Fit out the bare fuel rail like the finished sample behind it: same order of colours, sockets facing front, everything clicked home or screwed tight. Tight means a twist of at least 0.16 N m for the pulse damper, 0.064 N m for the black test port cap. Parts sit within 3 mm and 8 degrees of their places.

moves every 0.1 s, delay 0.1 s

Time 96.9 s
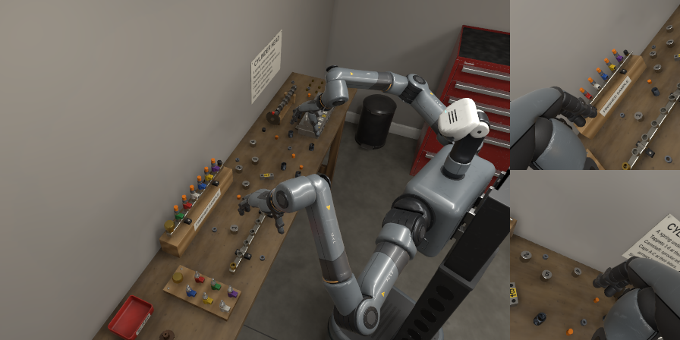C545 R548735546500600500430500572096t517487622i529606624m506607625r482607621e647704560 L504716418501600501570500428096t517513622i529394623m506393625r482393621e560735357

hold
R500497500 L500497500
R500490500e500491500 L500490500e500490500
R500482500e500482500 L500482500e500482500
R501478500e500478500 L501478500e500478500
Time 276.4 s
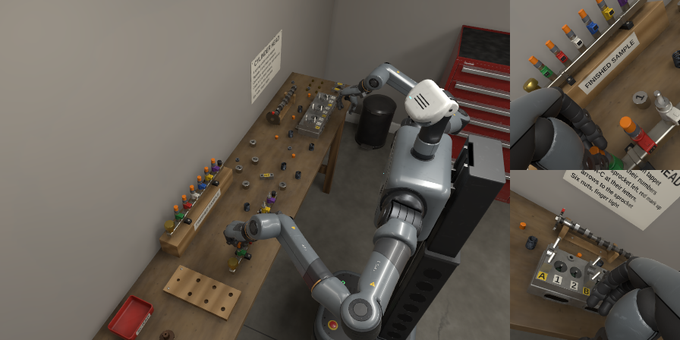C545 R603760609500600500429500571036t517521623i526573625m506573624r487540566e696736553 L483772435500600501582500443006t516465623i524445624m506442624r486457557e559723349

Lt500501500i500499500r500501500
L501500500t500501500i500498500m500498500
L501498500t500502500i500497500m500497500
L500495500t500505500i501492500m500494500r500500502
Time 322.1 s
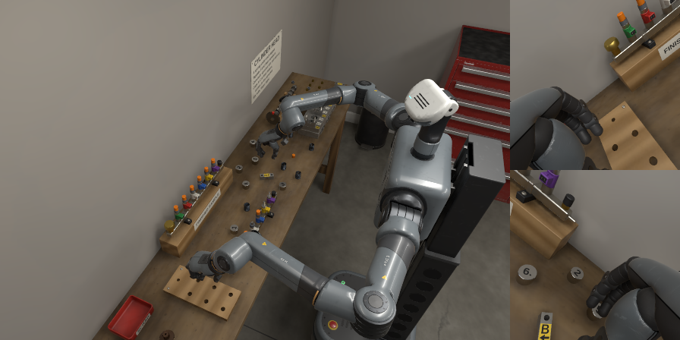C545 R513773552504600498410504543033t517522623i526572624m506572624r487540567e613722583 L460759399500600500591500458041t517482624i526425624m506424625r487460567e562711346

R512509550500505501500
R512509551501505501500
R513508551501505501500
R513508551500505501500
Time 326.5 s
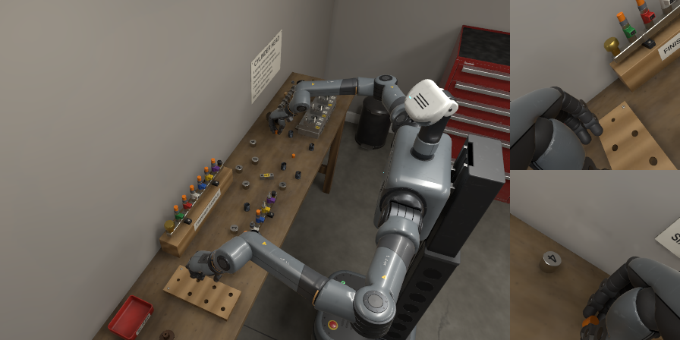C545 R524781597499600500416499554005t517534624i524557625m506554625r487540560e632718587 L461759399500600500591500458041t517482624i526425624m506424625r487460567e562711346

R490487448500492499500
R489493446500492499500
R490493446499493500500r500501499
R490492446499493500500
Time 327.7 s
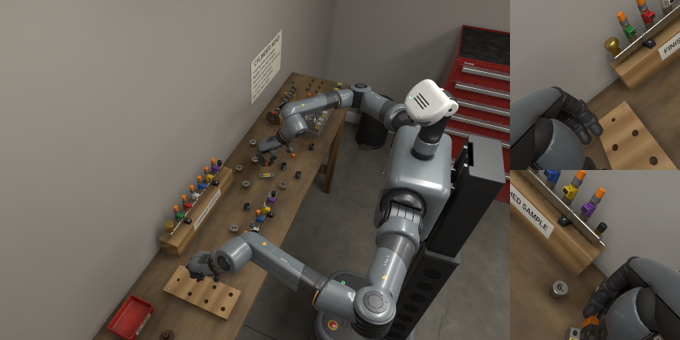C545 R509771530500600500403500525005t516534624i524557625m506554625r487542557e605725580 L460759399500600500591500458041t517482624i526425624m506424625r487460567e562711346

R490492446500492500500
R490492446500492500500
R490492446500493500500
R490492446500493501500e468503469
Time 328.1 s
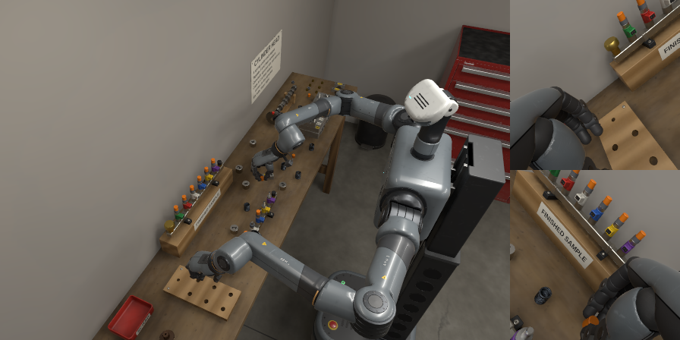C545 R503767503500600500401500513005t516534624i524557625m506554625r487542557e586726568 L460759399500600500591500458041t517482624i526425624m506424625r487460567e562711346

R490493446500493501500
R490492446500493500500
R490492446500492500500
R491496446500492501500
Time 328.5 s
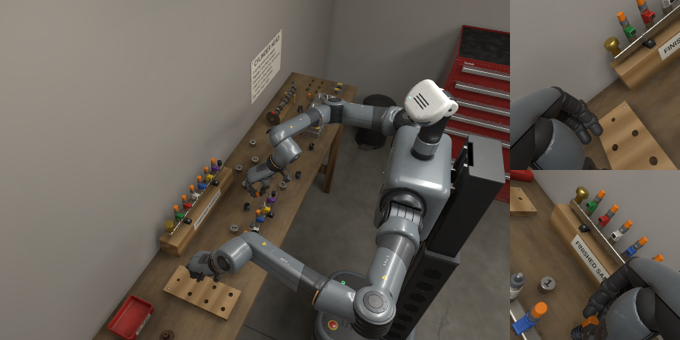C545 R498763480500600500400500502005t516534624i524557625m506554625r487542557e573725553 L460759399500600500591500458041t517482624i526425624m506424625r487460567e562711346

R491501448499493501500e481500463
R492506457499494501500e486504466
R494510468500496501500
R497508483
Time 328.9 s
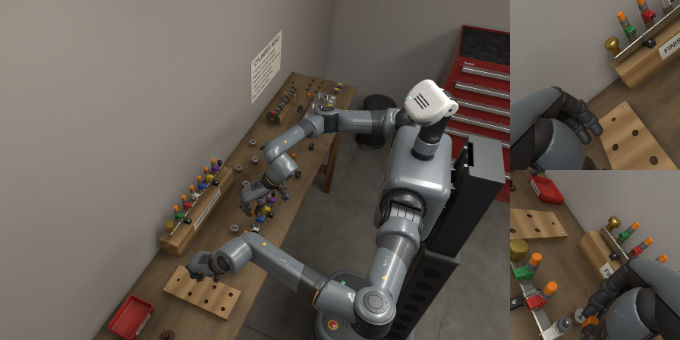C545 R494766461500600500400500493005t516534624i524557625m506554625r487542557e566725538 L460759399500600500591500458041t517482624i526425624m506424625r487460567e562711346

hold
hold
hold
hold
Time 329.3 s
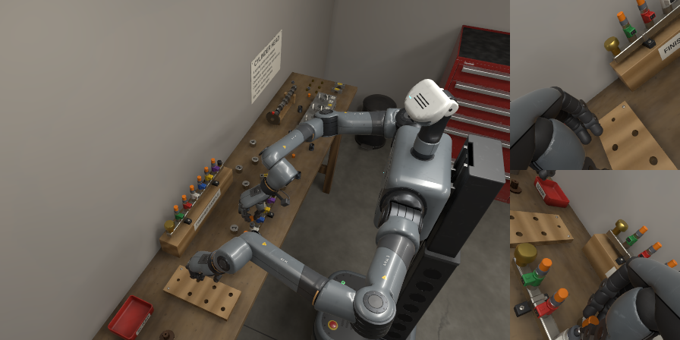C545 R494767460499600500400499493005t516534624i524557625m506554625r487542557e566726537 L460759399500600500591500458041t517482624i526425624m506424625r487460567e562711346

hold
R501504499500499499500
R502508499
R502508500
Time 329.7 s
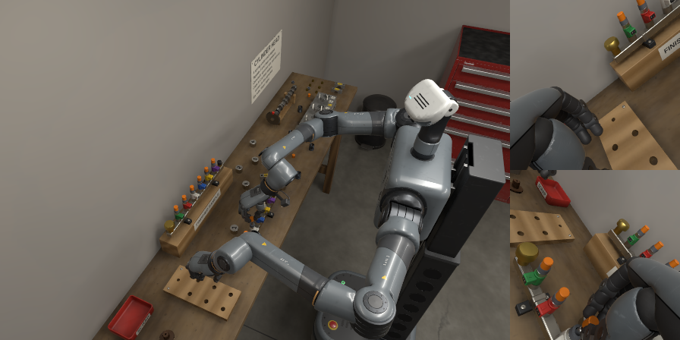C545 R494768460500600500400500492005t516534624i524557625m506554625r487542557e566726537 L460759399500600500591500458041t517482624i526425624m506424625r487460567e562711346

R501506500
R500506500
R500508500
R501508500
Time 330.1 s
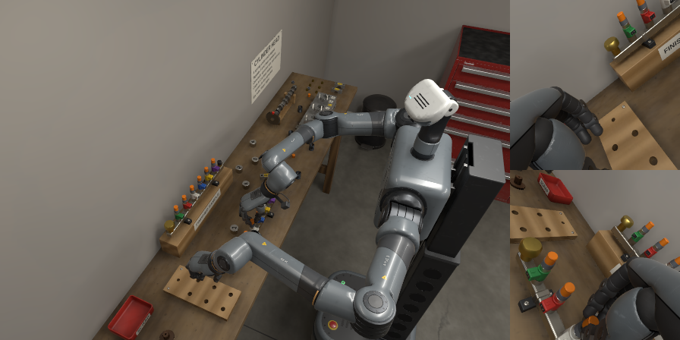C545 R494771460500600500400500492005t516534624i524557625m506554625r487542557e566728537 L460759399500600500591500458041t517482624i526425624m506424625r487460567e562711346

R501506500
R500503500
R500503500
hold
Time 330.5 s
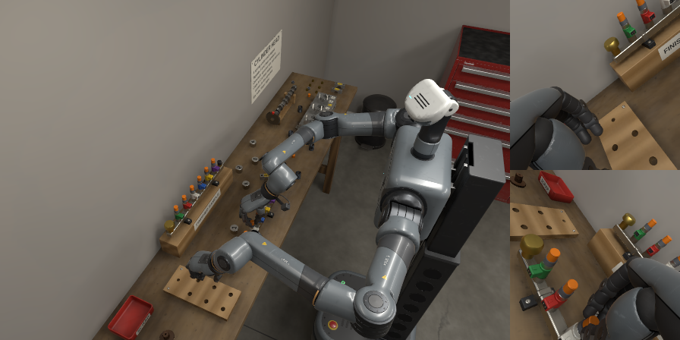C545 R494772460500600500400500492005t516534624i524557625m506554624r487542557e566728537 L461759399500600500591500458041t517482624i526425624m506424625r487460567e562711346

hold
R500502500t501507498i500496499m500497499
Rt500501500i500501500m500500501
R500501500t500499500m500501500
Rt500499500i500502500m500502500
R500500500t500498500i500502500m500502500
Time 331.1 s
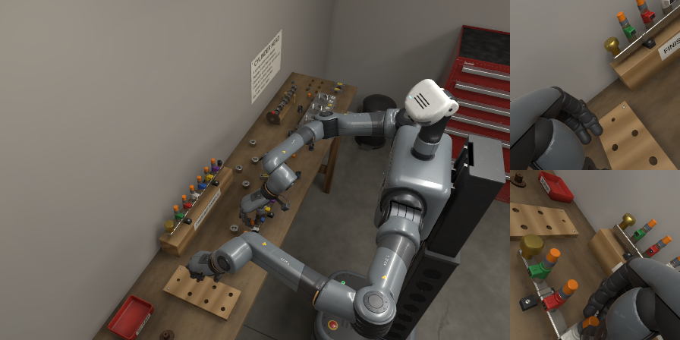C545 R494772459500600500400500492009t516532624i525558625m506556625r487542557e566728537 L460759399500600500591500458041t517482624i526425624m506424625r487460567e562711346

R501499500t500498500i500503500m500503500
R501495500t501493499i501508500m500512499r500499504
R499492500t501489499i501513500m500519499r500499505
R493489500500500497500t500489500i501512500m500515500r500499505
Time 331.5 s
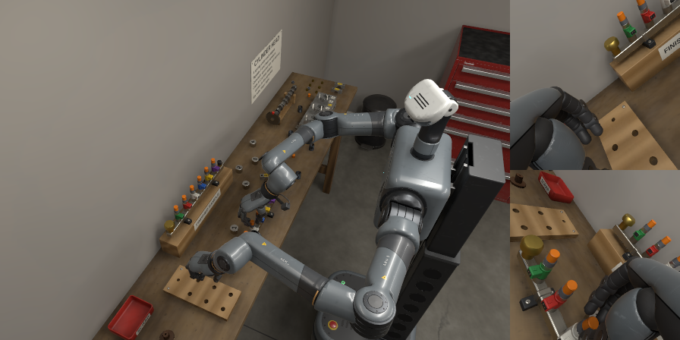C545 R494771459500600500400500492020t517527624i525564625m506564624r487541559e566728537 L460759399500600500591500458041t517482624i526425624m506424625r487460567e562711346

R485489500501500494500t500494500m500507500r500499505
R478494500501500493500r500499504
R477500500501500494500i500501500r500500503
R486505500r500500502
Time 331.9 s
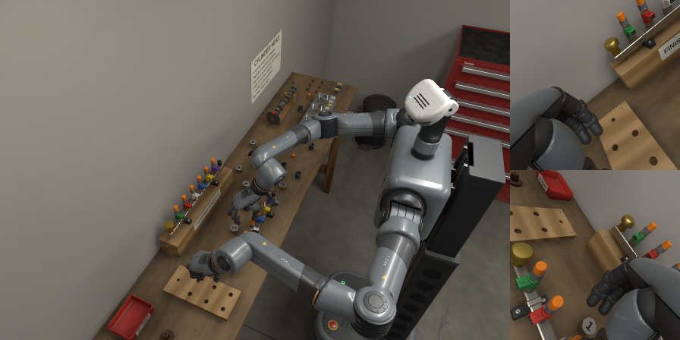C545 R486768460510599501401510492038t517519623i526574625m506575624r487540566e563723530 L460759399500600500591500458041t517482624i526425624m506424625r487460567e562711346

R496509500500500499500
R500512501e502509499
R501515501
R501518501
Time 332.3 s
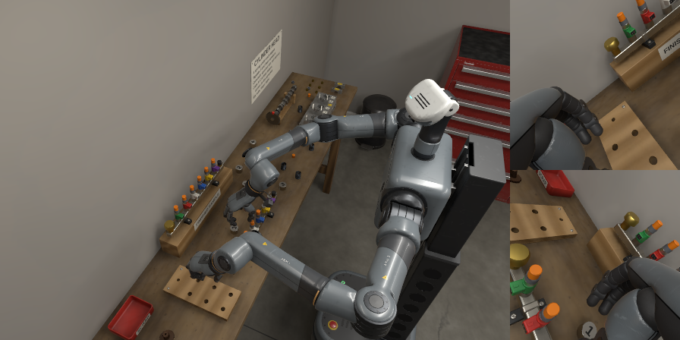C545 R485770459511599500401511492038t517520623i526574625m506575624r487540567e563724528 L461759399500600500591500458041t517482624i526425624m506424625r487460567e562711346

R500521502
R499521502t501498501
hold
Rt502497502
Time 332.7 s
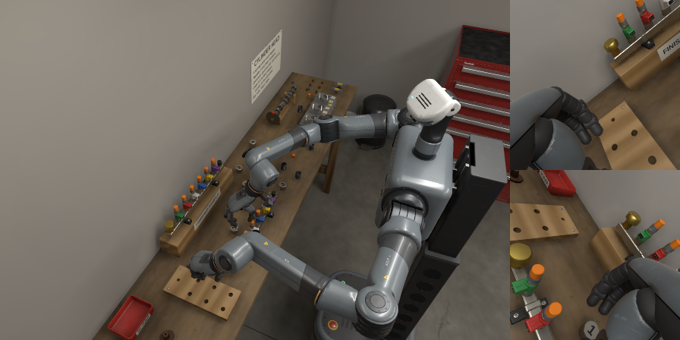C545 R486770459512599500401512492038t515520622i526574625m506575624r487540567e563725527 L461759399500600500591500458041t517482624i526425624m506424625r487460567e562711346

hold
Rt503497502
R500516503t503496502i500501500m500501500
R500500503
R502483506501501503500t502495502
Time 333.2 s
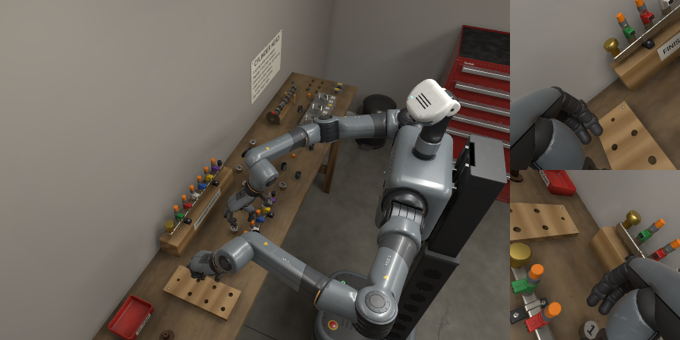C545 R486770459513599500401513492038t517521623i526575625m506575624r487540567e563724527 L461759399500600500591500458041t517482624i526425624m506424625r487460567e562711346

R510469517500503504500
R519467530500505503500t499501499e507493534
R526478541500506502500e513501541
R528490547500507501500
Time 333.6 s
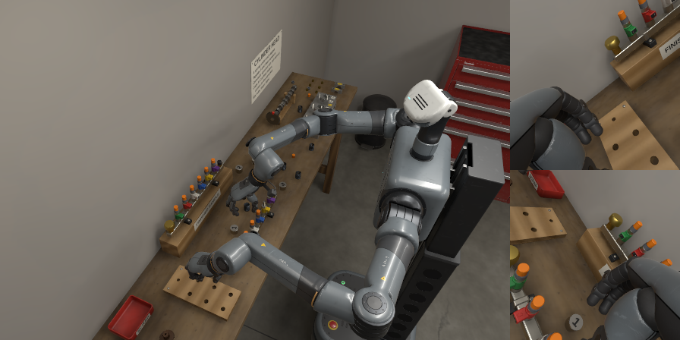C545 R489760466510600500401510496043t518516625i526575625m506576624r487540567e565721536 L460759398500600500591500458041t517482624i526425624m506424625r487460567e562711346

R527496548500508501500
R528497547500508500500
R529495547501507500500
R529494548501507501500e531502538
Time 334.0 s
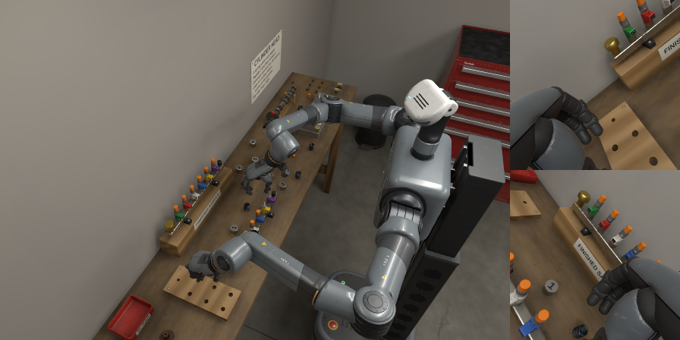C545 R503757488507600499401507508041t517518624i526575625m506576624r487540567e578722560 L460759399500600500591500458041t517482624i526425624m506424625r487460567e562711346

R529495548500507501500
R528496549500508500500
R528495548500508500500
R528495547500507500500
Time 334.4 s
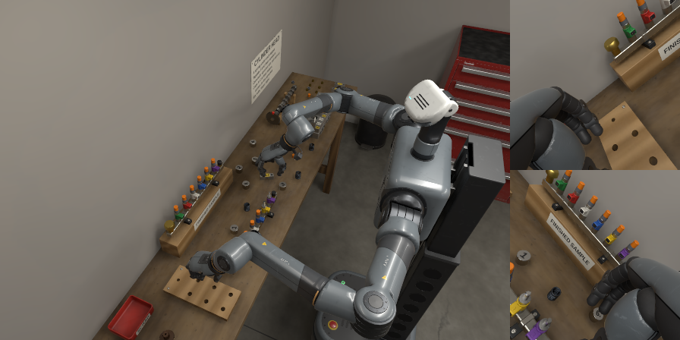C545 R514755506505600499402505518041t517518624i526575625m506576624r487540567e590722572 L460759399500600500591500458041t517482624i526425624m506424625r487460567e562711346

R528495547500507501500e546494525
R528495548501508501500
R528496548501508501500
R528495548500507501500
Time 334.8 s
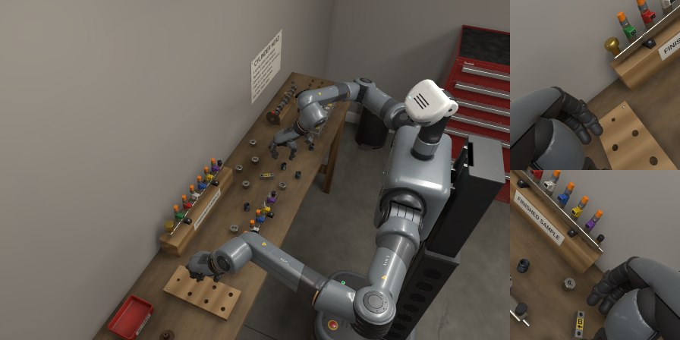C545 R529752529503600500405503530041t517518624i526575625m506576624r487540567e616717585 L460759399500600500591500458041t517482624i526425624m506424625r487460567e562711346

R528495548500507501500
R527495545500507501500
R525496541500507500500
R519497533500506500500
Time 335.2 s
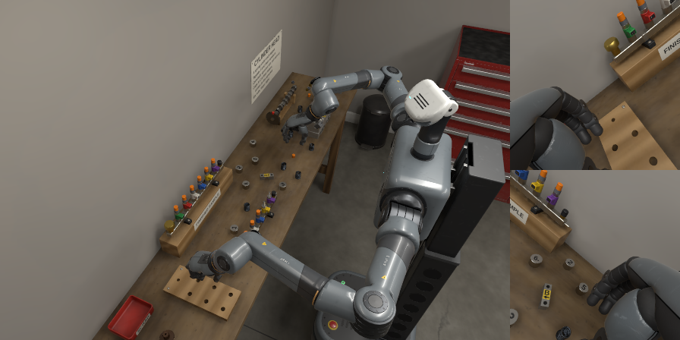C545 R540750546500600500408501538041t517518624i526575625m506576624r487540567e636708587 L460759399500600500591500458041t517482624i526425624m506424625r487460567e562711346

R510498517
hold
hold
hold
